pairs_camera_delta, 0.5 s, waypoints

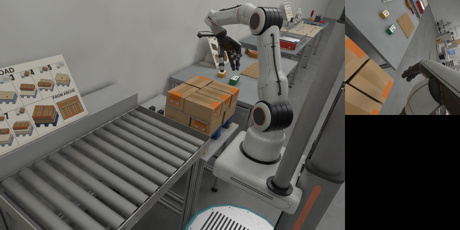R 326 -271 1472, 14 98 13, 66 -20 73, 135, tips 21 -11 176, 33 145 178, 9 145 178, -14 57 94, -30 56 85. Base. Camera 816, 9 -86 -51

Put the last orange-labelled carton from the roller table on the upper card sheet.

position x=+2 y=+0 z=-12 rotation rx=+0.4 ry=+0.5 rz=-0.9 grip=-1 thumb thumb_x=+0 thumb_y=+0 thumb_z=+0 index index_x=+0 index_y=+0 index_z=+0 middle middle_x=+0 middle_y=-1 middle_z=+0 ring ring_x=+0 ring_y=+0 ring_z=+0 little little_x=+0 little_y=+0 little_z=+0 | base forward=+0 left=+0 turn_left=+0.0
